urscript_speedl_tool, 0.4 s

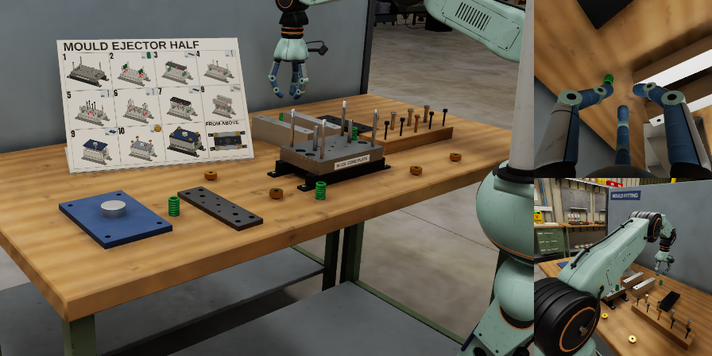R 78 377 1690, 1 100 -1, -31 0 -95, 34, tips 0 -25 146, 21 13 147, -22 13 147. Base. Camera 1380, 1 35 94, 100 -4 0

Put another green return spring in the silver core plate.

speedl(in_tool([-0.048, -0.050, 0.075, -0.01, 0.00, 0.06]), a=5)
rq_move(195)
set_thumb([0.000, 0.000, 0.000])
set_index([0.000, 0.000, 0.000])
set_middle([0.000, 0.000, 0.000])
set_base([0.000, 0.000, 0.000])
